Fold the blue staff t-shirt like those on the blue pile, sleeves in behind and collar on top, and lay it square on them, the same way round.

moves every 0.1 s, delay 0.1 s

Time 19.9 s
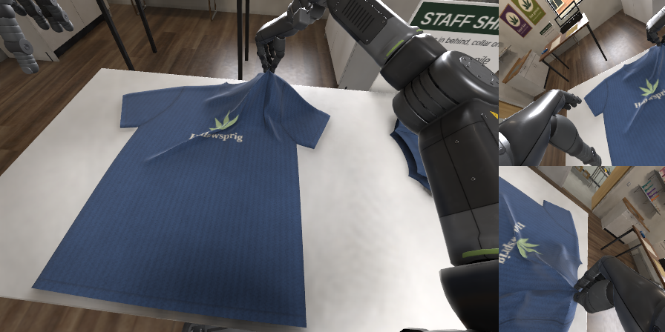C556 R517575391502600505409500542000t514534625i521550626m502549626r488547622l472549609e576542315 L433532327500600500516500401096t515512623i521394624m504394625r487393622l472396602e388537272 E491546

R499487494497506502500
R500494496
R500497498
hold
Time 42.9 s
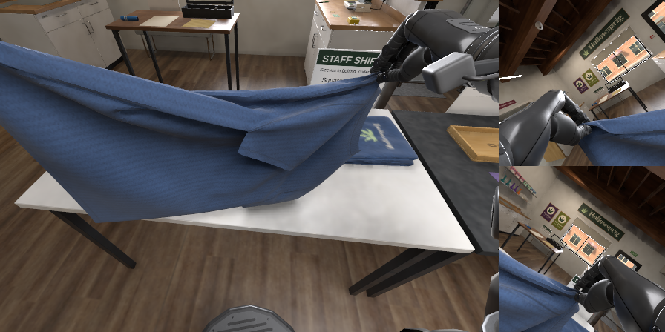C548 R558533341490577563487436576000t512535624i521550626m501551627r488547622l472549609e619571293 L416512317488570570512571431000t516464625i522450626m505449626r487453621l472451609e367532225 E491546

R508499501 L491499499
R507499501 L492500499
R504500501 L495500499
hold
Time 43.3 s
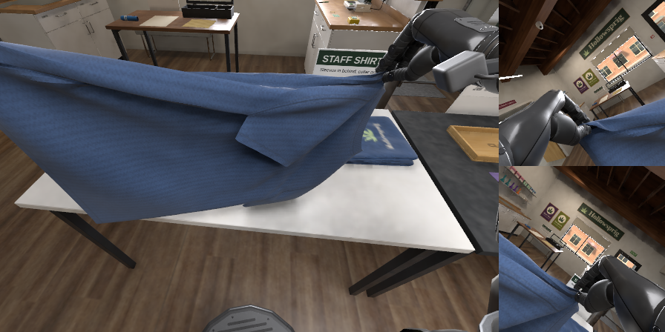C548 R561533342490577563487436576000t512535624i521550626m501551627r488547622l472549609e620572290 L412512317488570570512571431000t516464625i522450626m505449626r487453621l472451609e367534223 E491546

hold
hold
hold
hold
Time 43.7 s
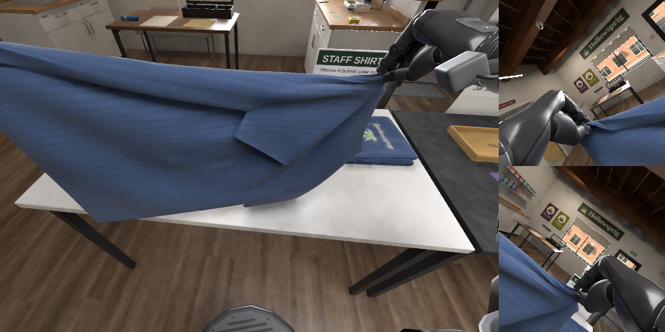C548 R561533342490577563487436576000t512535624i521550626m501551627r488547622l472549609e620572290 L412512316488570570512571431000t516464625i522450626m505449626r487453621l472451609e367535222 E491546

hold
B500501499
B498507496
R500499500 B495518490
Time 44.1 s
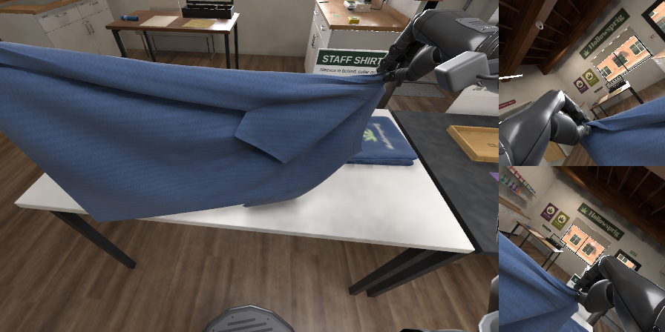C548 R561533342490577563487436576000t512535624i521550626m501551627r488547622l472549609e620572290 L412512316488570570512571431000t516464625i522450626m505449626r487453621l472451609e367535222 E491546

B491530484
B489540478
B487547474
B485554470
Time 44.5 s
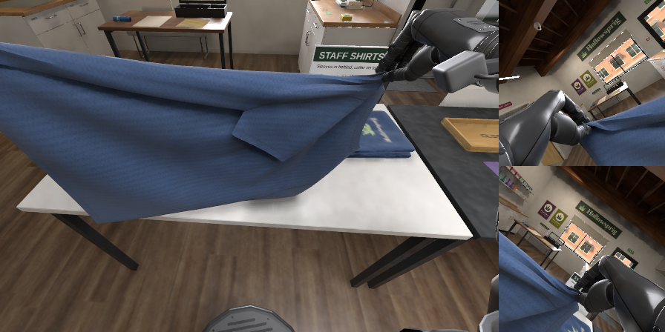C548 R561533341489577563487436576000t512535624i521550626m501551627r488547622l472549609e619571290 L411512316488570570512571431000t516464625i522450626m505449626r487453621l472451609e365535221 E491546

B484559468
B484560467
B485559468
B485556469
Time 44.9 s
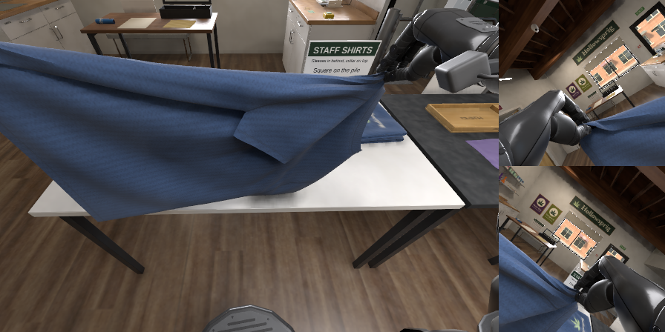C548 R561533342490577563487436576000t511535624i521550626m501551627r488547622l472549609e620572290 L412512316488570570512571431000t516464625i522450626m505449626r487453621l472451609e367535223 E491546

B486553471
B488546474
B490537480
B492528485
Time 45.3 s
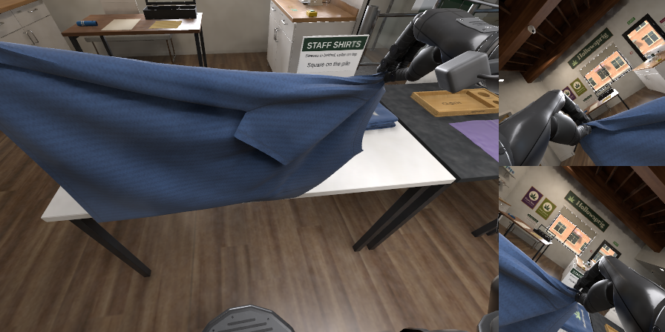C548 R562532342490577564487436575000t511535624i521550626m501551627r488547622l472549609e622572291 L412512316488570570512571431000t516464625i522450626m505449626r487453621l472451609e368535223 E491546

B495515491
hold
hold
hold
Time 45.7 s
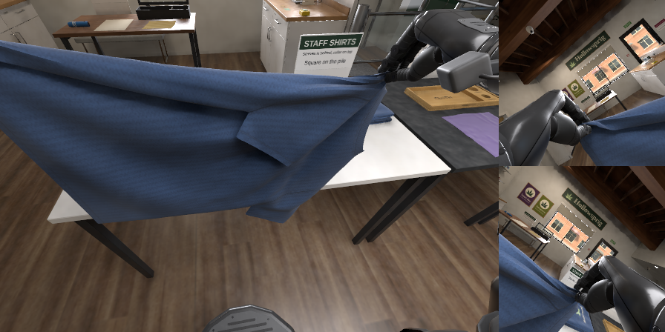C548 R562533342490577563487436576000t511535624i521550626m501551627r488547622l472549609e622572290 L413512317488570570512571431000t517464625i522450626m505449626r487453621l472451609e368534224 E491546

hold
hold
hold
hold
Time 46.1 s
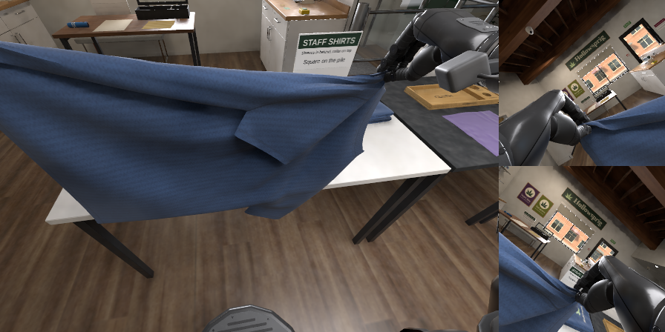C548 R561533342490577563488436576000t511535624i521550626m501551627r488547622l472549609e620572290 L412512316488570570512571431000t517464625i522450626m505449626r487453621l472451609e367535222 E491546

hold
hold
hold
hold
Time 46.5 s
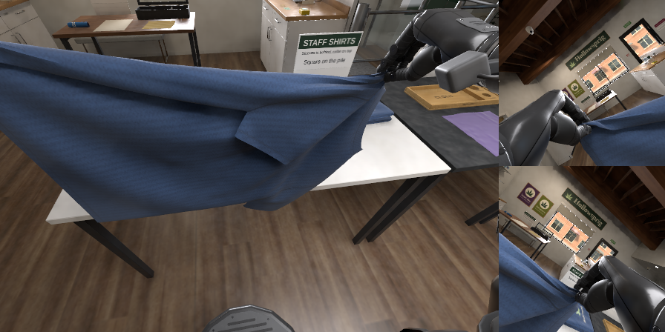C548 R561533342490577563487436576000t511535624i521550626m501551627r488547622l472549609e620572290 L412512316488570570512571431000t517464625i522450626m505449626r487453621l472451609e367535222 E491546

hold
hold
hold
hold
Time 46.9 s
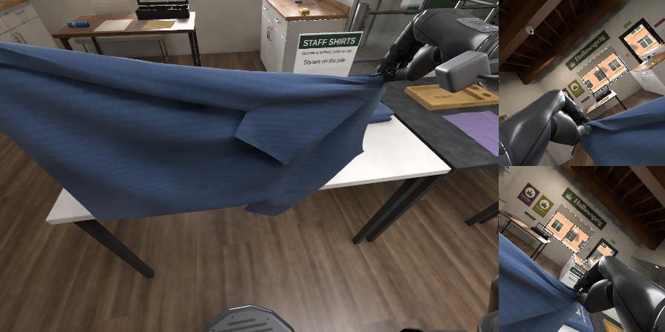C548 R561533342490577563487436576000t511535624i521550626m501551627r488547622l472549609e620572290 L412512316488570570512571431000t517464625i522450626m505449626r487453621l472451609e367535222 E491546

hold
hold
hold
hold
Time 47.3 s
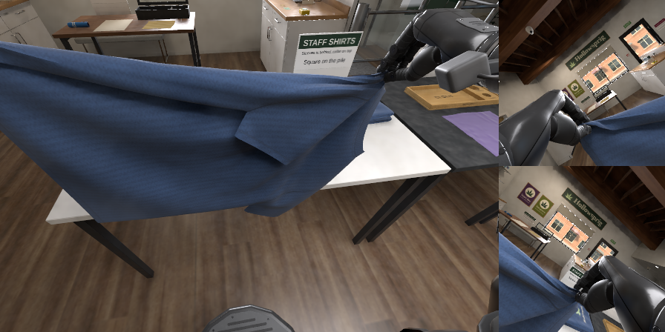C548 R561533342490577563487436576000t511535624i521550626m501551627r488547622l472549609e620572290 L412512316488570570512571431000t517464625i522450626m505449626r487453621l472451609e367535222 E491546

hold
hold
hold
hold
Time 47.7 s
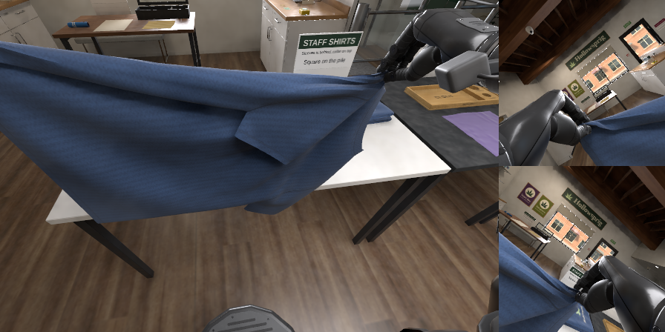C548 R561533342490577563487436576000t511535624i521550626m501551627r488547622l472549609e620572290 L412512316488570570512571431000t517464625i522450626m505449626r487453621l472451609e367535222 E491546

hold
hold
hold
hold
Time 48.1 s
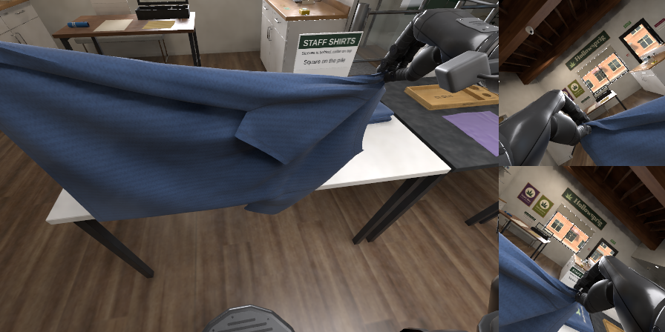C548 R561533342490577563487436576000t511535624i521550626m501551627r488547622l472549609e620572290 L412512316488570570512571431000t517464625i522450626m505449626r487453621l472451609e367535222 E491546

hold
hold
hold
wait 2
R500506500498500500500 L500505501498500500500
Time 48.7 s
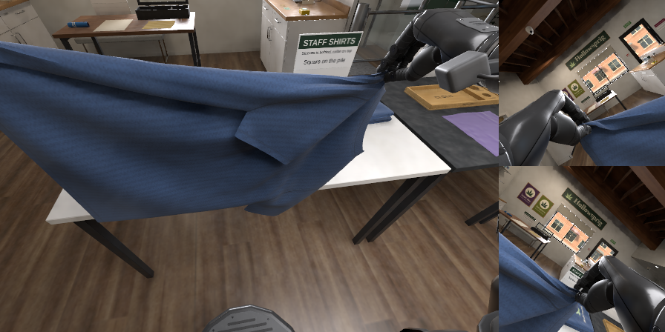C548 R561533342490577563487436576000t511535624i521550626m501551627r488547622l472549609e620572290 L412512316488570570512571431000t517464625i522450626m505449626r487453621l472451609e367535222 E491546

R500513501496500499500 L500513501496500500500
R501521501495500499500 L500520501494500499500
R501526501493500499500 L500525501493500499500
R501528501492500499500 L500527501492500499500
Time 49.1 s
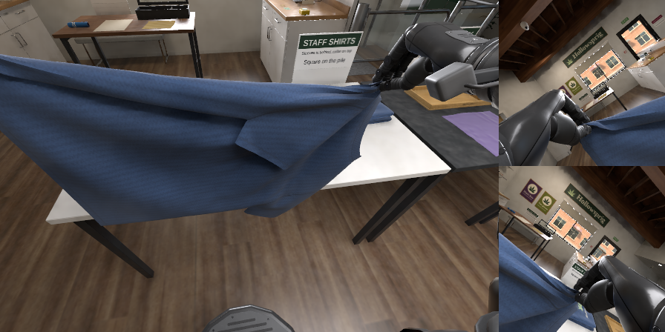C548 R562539342490580560487440579000t511535624i521550626m501551627r488547622l472549609e621574288 L412517316489574566512567427000t517464625i522450626m505449626r487453621l472451609e367536222 E491546

R501529501492500499500 L500528501492500499500
R501529501492500499500 L500528501492500499500
R501529502492500499500 L500528502492500499500
R501529502492500498500 L500528502491500498500
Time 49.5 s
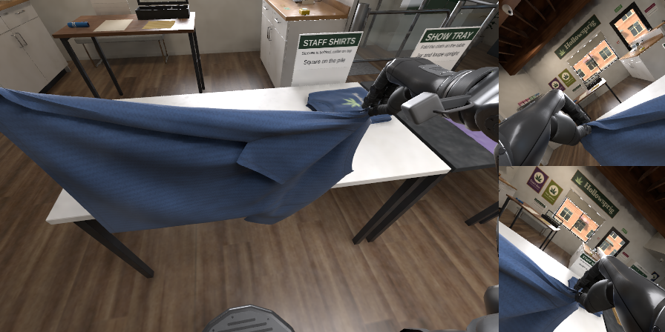C548 R562552341492586550486450585000t511535624i521550625m501551627r488547622l472549609e622580283 L412530316490581557513558420000t517464625i522450626m505449626r487453621l472451609e366539221 E491546

R500529501492500498500t509543477 L500527501492500498500
R500527501492500499500 L500525501493500499500
R501523501493500499500 L501522501493501500500
R501518501495500499500 L501517501494501500500
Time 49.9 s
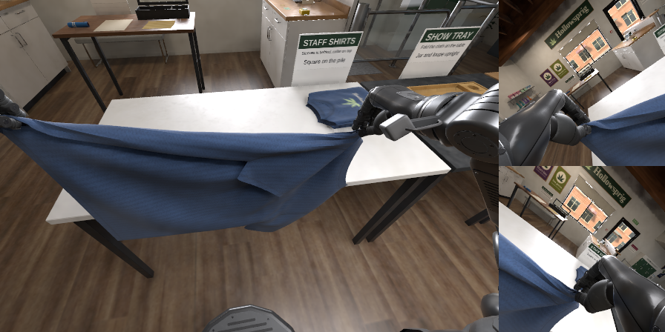C548 R562565341493592539485461591000t511535624i521550625m501551627r488547622l472549609e622584279 L412542317492588547515548414000t516464625i522450626m505449626r487453621l472451609e366540221 E491546

R501513501497500499500 L500512501496500499500
R500506500498500500500 L500505501
R500501500
L500500500
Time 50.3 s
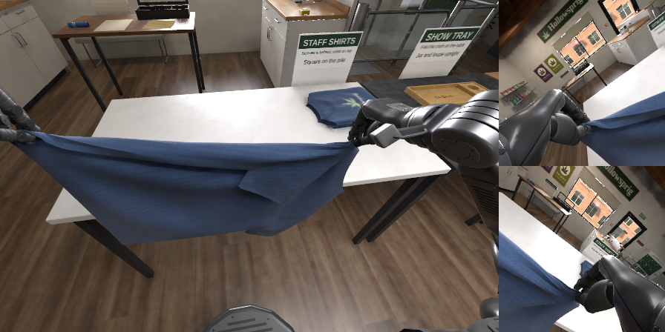C548 R562571341494594534484466593000t511535624i521550625m501551627r488547622l472549609e622586277 L412548317493591542515542411000t516464625i522450626m505449626r487453621l472451609e366541221 E491546

hold
hold
hold
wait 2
B504500500
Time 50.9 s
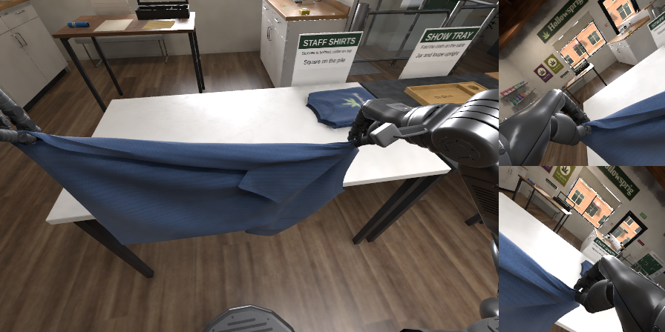C548 R562571341494594534484466593000t511535624i521550625m501551627r488547622l472549609e622586277 L412549317493591542515543411000t516464625i522450626m505449626r487453621l472451609e366541221 E491546

B513501500
B525501501
B535501501
B544501501
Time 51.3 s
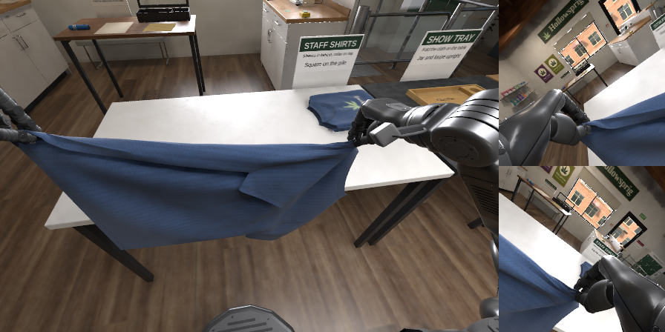C548 R562571342494594534484465593000t511535624i521550625m501551627r488547622l472549609e622586277 L412548317493590543515543411000t516464625i522450626m505449626r487453621l472451609e366541222 E491546

B552501501
L500499501 B558502501
B562502501
B563502501
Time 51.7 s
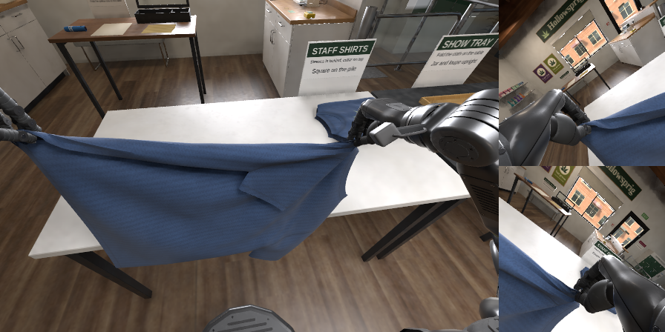C548 R562571342494594534484466593000t511535624i521550625m501551627r488547622l472549609e622586274 L412548317493590542515543411000t516464625i522450626m505449626r487453621l472451609e366541219 E491546

B562502501
B561502501
B556502501
B551502501
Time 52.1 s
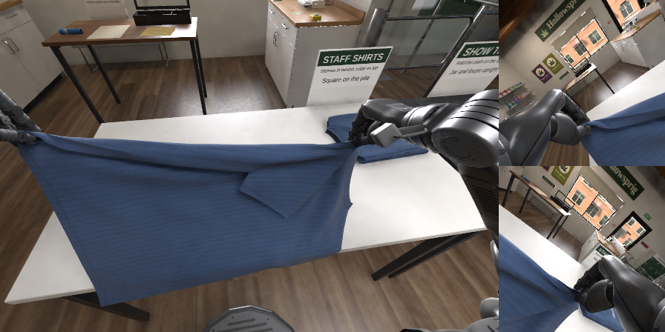C548 R562571341494594533484466593000t511535624i521550625m501551627r488547622l472549609e623586273 L412549316493591542515542411000t516464625i522450626m505449626r487453621l472451609e367541218 E491546

B544501501
B536501501
B524501501
B513500500
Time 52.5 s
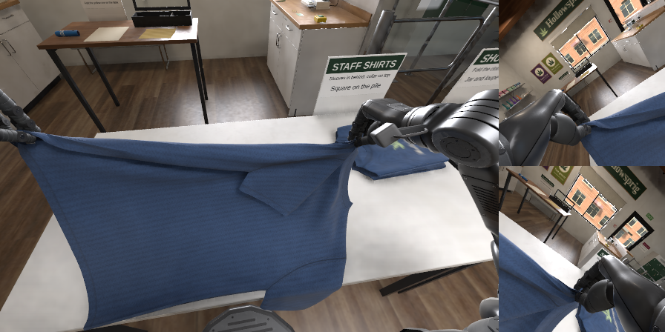C548 R562571341494594533484466593000t511535624i521550625m501551627r488547622l472549609e622586274 L412549316493591542515542410000t516464625i522450626m505449626r487453621l472451609e367541218 E491546

hold
hold
hold
hold
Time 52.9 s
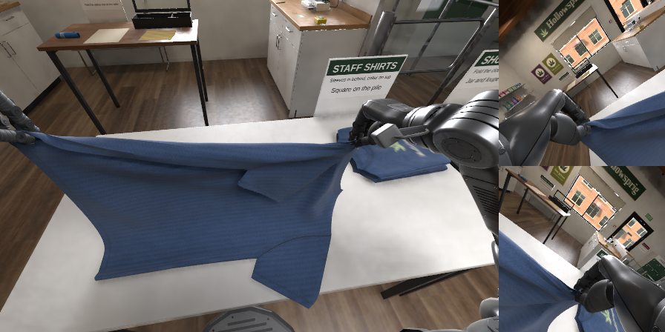C548 R562571341494594534484466593000t511535624i521550625m501551627r488547622l472549609e622586277 L412548316493590542515543411000t516464625i522450626m505449626r487453621l472451609e366541221 E491546

hold
hold
hold
hold
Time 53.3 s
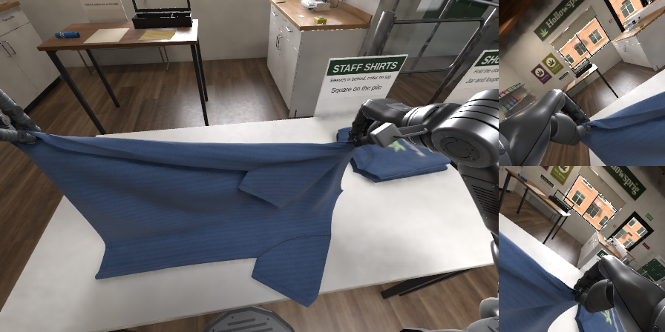C548 R562571341494594533484466593000t511535624i521550625m501551627r488547622l472549609e622586277 L412549317493591542515542411000t516464625i522450626m505449626r487453621l472451609e366541221 E491546

hold
hold
hold
hold
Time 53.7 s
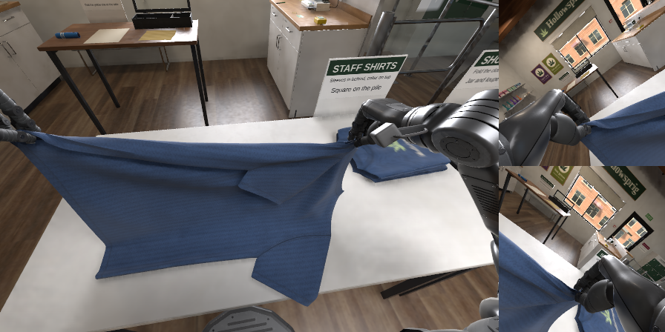C548 R562571341494594534484466593000t511535624i521550625m501551627r488547622l472549609e622586277 L412548317493590542515543411000t516464625i522450626m505449626r487453621l472451609e366541221 E491546

hold
hold
hold
hold
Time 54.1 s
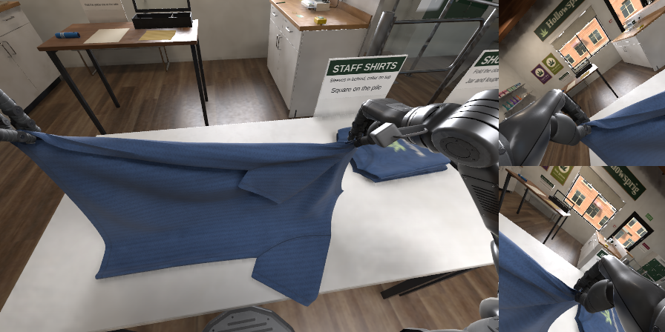C548 R562571341494594534484466593000t511535624i521550625m501551627r488547622l472549609e622586277 L412548317493590542515543411000t516464625i522450626m505449626r487453621l472451609e366541221 E491546

hold
hold
hold
hold
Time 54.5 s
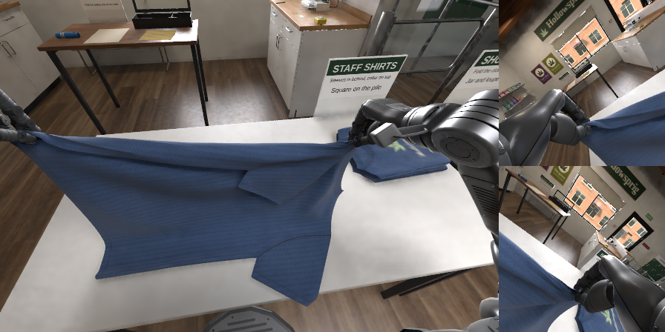C548 R562571341494594534484466593000t511535624i521550625m501551627r488547622l472549609e622586277 L412548317493590542515543411000t516464625i522450626m505449626r487453621l472451609e366541221 E491546

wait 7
R499504505 L499504505
R499510510499500500500 L499510511499500500500
R498516516498500500500 L498515517498500500500
R497519521498500500500 L497519521497500500500
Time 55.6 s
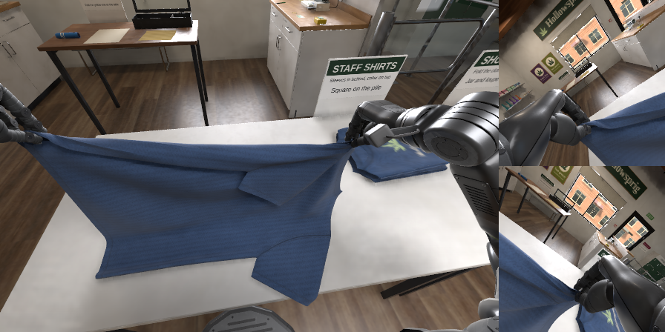C548 R562574344494594533484467593000t511535624i521550625m501551627r488547622l472549609e621587277 L412551320493591541515542410000t516464625i522450626m505449626r487453621l472451609e366541223 E491546

R497521523498500499500 L496520523497500500500
R497521523498500499500 L497521523497500500500
R497520522498501500500 L497520522498500499500
R497520521498501500500 L497520522498500499500
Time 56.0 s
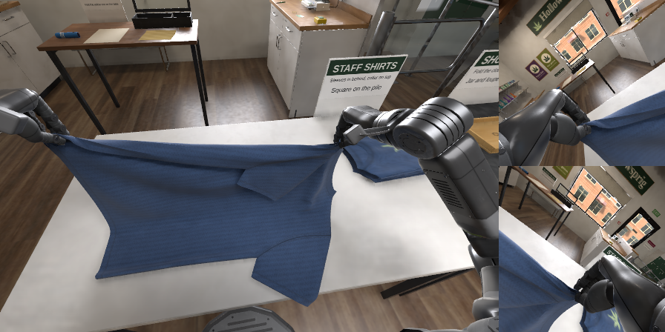C548 R560583354495596529484471594000t511535624i521550625m501551627r488547622l472549609e618591278 L410561329494593537515537408000t516464625i522450626m505449626r487453621l472451609e366539228 E491546

R497520521 L497520522497500500500
R497519522499500500500 L497520522497500500500
R497519522498500500500 L497520522498500500500
R497519521498500499500 L497519522498500500500e504496518
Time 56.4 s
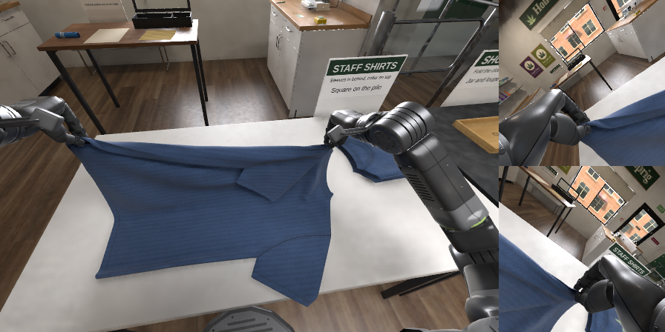C548 R559592363495596526485473595000t511535624i521550625m501551627r488547622l472549609e613594281 L409570339495594533515533407000t516464625i522450626m505449626r487453621l472451609e367538236 E491546

R497518522498500499500 L497519523498500500500e505495520
R497518522 L497519523498500500500
R497518522499501500500 L497519522498500499500
R497518521498501500500 L497519522497500499500
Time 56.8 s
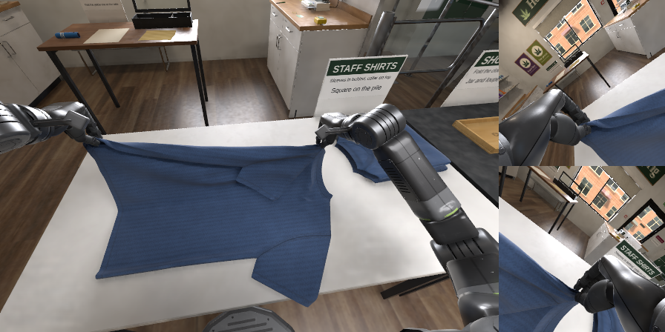C548 R557601373496597523484476596000t511535624i521550625m501551627r488547622l472549609e608597285 L408580349495596529515529406000t516464625i522450626m505449626r487453621l472451609e369537245 E491546

R497517521498500500500 L496518522497500500500
R497517522498500500500 L497519522498500500500
R497517522 L497519522498500500500
R497516521499500499500 L497518522
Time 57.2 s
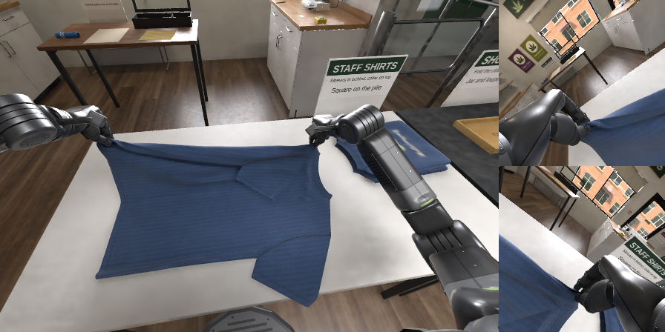C548 R555609383496598520485480597000t511535624i521550625m501550627r488547622l472549609e602598289 L406589359496597525515525404000t516464625i522450626m505449626r487453621l472451609e372538254 E491546

R497516521499500499500 L497518522499500500500e510501522
R497516522499500500500 L497518522498500500500
R498516522499500500500 L497516523498500500500
R497515522499500500500 L497518523498500500500
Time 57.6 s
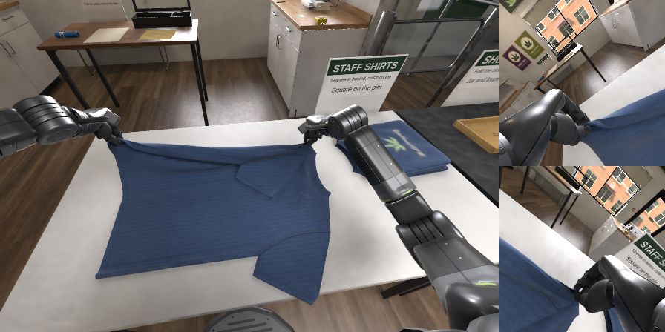C548 R554617393497598517484483597000t511535624i521549625m501550627r488547622l472549609e596599294 L404597369496598521515522404000t516464625i522450626m505449626r487453621l472451609e376539263 E491546

R497514522499500500500 L497518522
R497515522498500499500 L497517522499500500500
R497515521 L497516523498500500500
R497514522499501500500 L498517523498500499500
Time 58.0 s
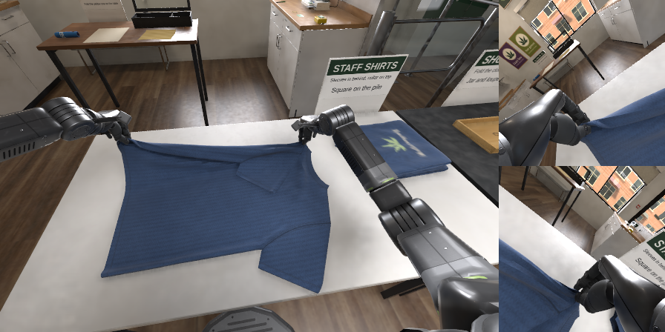C548 R552625402498599514484486598000t511535624i521549625m501550627r488547622l472549609e588597300 L403606379497598518515519403000t516464625i522450626m505449626r487453621l472451609e382543273 E491546

R498514523499501500500 L498517523
R497514522499500500500 L497517523499500500500
R497513520499500500500 L497516521498500500500
R497510518499500500500 L498514519
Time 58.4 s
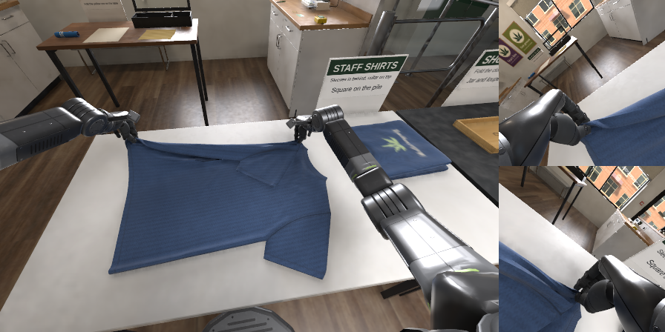C548 R551632412498599511484488598000t511535624i521549625m501550627r488547622l472549609e579593307 L402614390498599515515516402000t516464625i522450626m505449626r487453621l472451609e390548282 E491546

R498507514 L498510515499500500500
R499505509500500499500 L499506509
L500502504
L500499500
